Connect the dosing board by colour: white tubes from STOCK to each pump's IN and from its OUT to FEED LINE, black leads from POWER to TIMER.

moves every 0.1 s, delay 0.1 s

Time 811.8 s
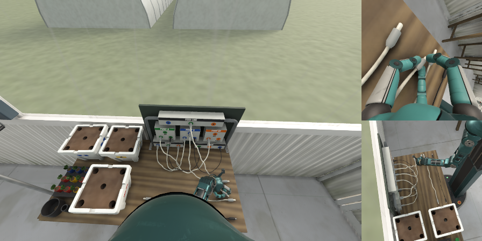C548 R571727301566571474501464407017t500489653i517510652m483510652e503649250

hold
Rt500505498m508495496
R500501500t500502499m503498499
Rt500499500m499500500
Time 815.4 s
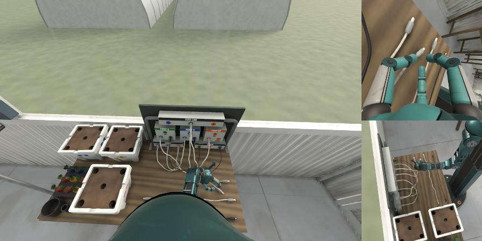C548 R555719309564570470496464407024t500480652i518510652m482510652e500649250

R500506500500500500500
hold
hold
R500500500
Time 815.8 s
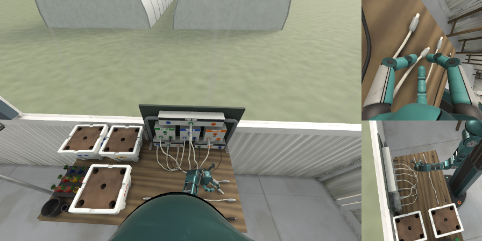C548 R555723309564570470496464407024t500480652i518510652m482510652e501649251

hold
hold
R507499497500501500500
R515498493500502500500t500503498i496498498m504498498
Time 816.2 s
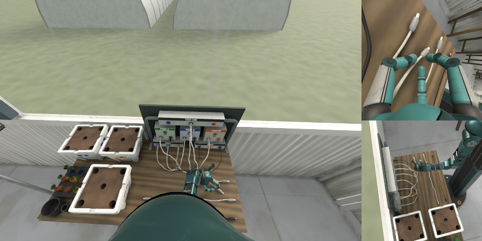C548 R555723309564571470496464407024t500480652i518510652m482510652e501649251

R518497491500503500500t500501500i499500500m501500500
R516499492t500504499i496497498m505497498
R511505495500501500500t500507498i491495496m509495496
R505511497t500498501i501501501m498501501
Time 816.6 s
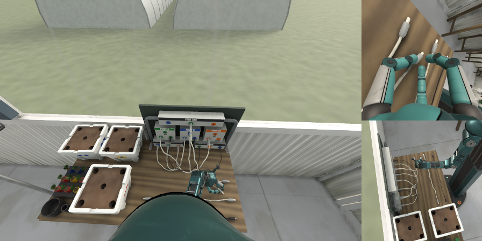C548 R561722305563571468493464407020t500482652i516509651m484509651e501649251

R501511499
R500507500
R500503500
R500501500
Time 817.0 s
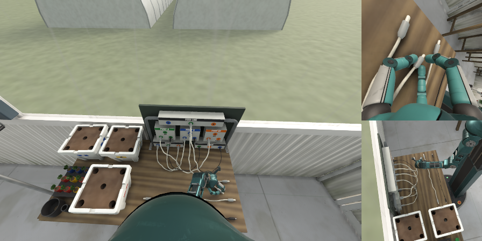C548 R563726304563571468492464407022t500480652i516509652m483510652e502649252

hold
hold
hold
Rt500505500m503498500
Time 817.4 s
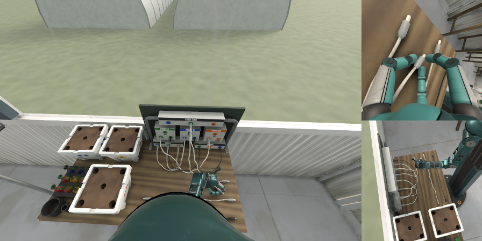C548 R563726304563571468492464407023t500480653i517510652m483510652e503649253

Rm507496497
hold
Rt500505500m507496496
Rt500506500m507496496
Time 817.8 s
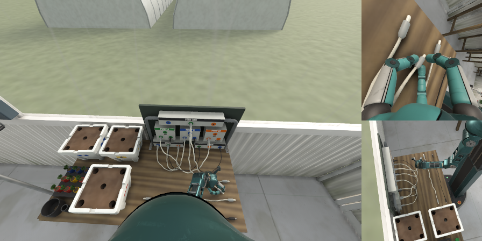C548 R563726304563571468493464407018t500483653i517510652m486508651e503649252

Rm507496496
Rt500505499
hold
hold
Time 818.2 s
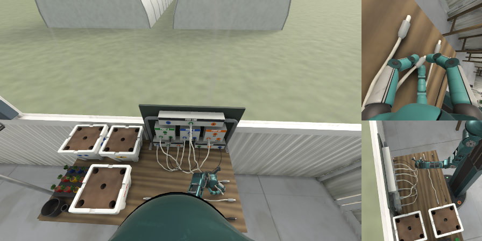C548 R563726304563571468493464407017t500484655i517510652m487508650e503649252

R500492500
R501484500
R505479500499498500500
R510479499498497499500
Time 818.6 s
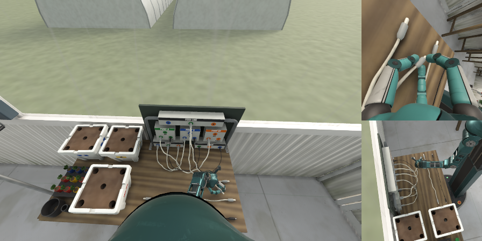C548 R563723305563571468493465407017t500484655i517510652m487508650e502649251

R513486500499496499500
R514497500500496500500
R512510500501497500500
R509518500501497500500
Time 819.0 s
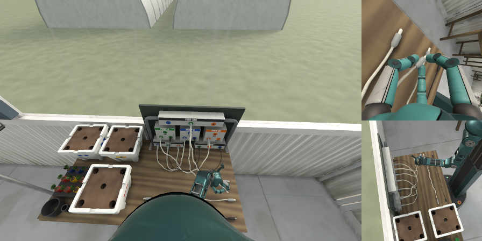C548 R568717304565570471498463407017t500484655i517510652m487508650e502649249

R505517500
R501512500
R500506500
R500502500
